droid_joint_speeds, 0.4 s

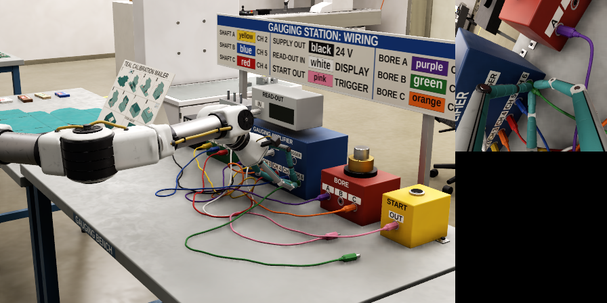R joints 108 56 -94 75 -101 43 18, 877 -329 899, 76 10 -64, -63 -8 -77, 6, tips 0 -4 196, 10 6 198, -10 8 198. Torso joints 185. Base. Camera 98 -1719 1447, 38 88 -28, 92 -40 -1

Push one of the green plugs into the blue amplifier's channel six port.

[0.01, 0.05, 0.00, 0.07, -0.03, 0.01, 0.04, 0.83, 0.000, 0.028, -0.017, 0.016, -0.017, 0.006, -0.018, -0.016, 0.007, 0.000, 0.000, 0.000, 0.000]
